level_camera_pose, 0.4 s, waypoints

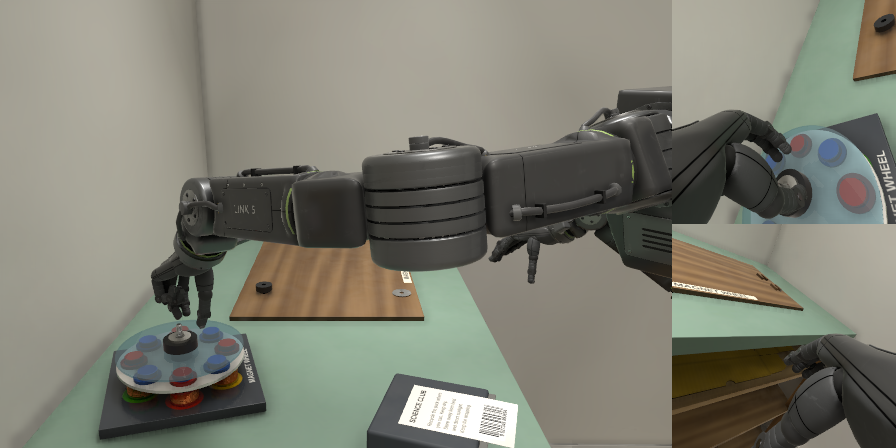R 370 417 1116, -35 93 -3, -58 -20 79, 81, tips 13 -10 103, 18 89 104, 3 90 105, -11 90 102, -24 88 86. L -200 332 709, 0 100 0, 72 0 -70, 34, tips 13 -21 104, 19 -68 105, 5 -68 105, -8 -34 54, -18 -33 48. Base. Camera 430, 0 27 96, 100 1 0
R592604529465593497442480579081t500500500i500500500m500500500r500500500l500500500 L450583427500600500572500430034t500500500i500500500m500500500r500500500l500500500 B500500500

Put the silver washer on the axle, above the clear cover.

L454579430500600500572500430054t500516501i500495500m500495500r500500502l500500502
